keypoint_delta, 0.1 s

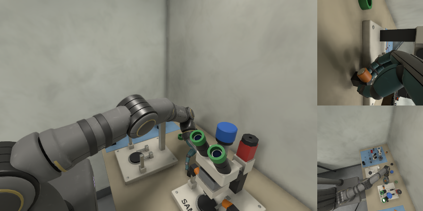R 124 477 410, -40 80 -46, 76 0 -65, 23, tips 13 21 104, 17 57 105, 3 57 105. Base. Camera 1284, 0 44 90, 100 1 0

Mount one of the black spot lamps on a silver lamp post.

R500500500505500496495500504t500502500i500496500m500496500 B500500500
